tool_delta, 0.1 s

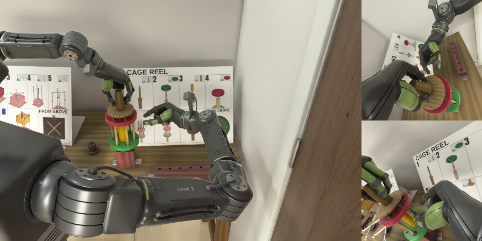R -106 638 861, -94 34 -6, -6 1 100, 13, tips 15 28 124, 15 68 126, 6 44 74, -10 40 66, -22 39 60. L -191 564 854, -1 100 0, -92 -1 -39, 22, tips 16 -28 124, 24 -65 125, 6 -65 125, -10 -40 59, -21 -41 54. Base. Camera 836, 1 60 80, 100 -1 0

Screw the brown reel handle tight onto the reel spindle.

R500500500500500500501t500500500i501500500m500500500l500500500 L500499500501500544485t498486496i499508498m500508497r500500499l500499499 B500500500
